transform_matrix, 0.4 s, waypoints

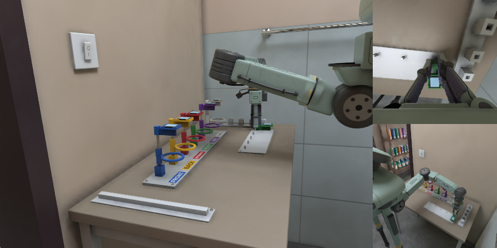R 553 -364 37, 0 0 -100, 16 -99 0, 13. Base. Camera 313 834 324, 42 -88 -22, -90 -42 -5
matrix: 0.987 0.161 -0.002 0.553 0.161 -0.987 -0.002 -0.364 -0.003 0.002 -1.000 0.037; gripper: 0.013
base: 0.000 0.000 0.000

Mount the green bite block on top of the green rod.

matrix: 0.987 0.161 -0.003 0.558 0.161 -0.987 -0.003 -0.351 -0.003 0.003 -1.000 0.077; gripper: 0.000
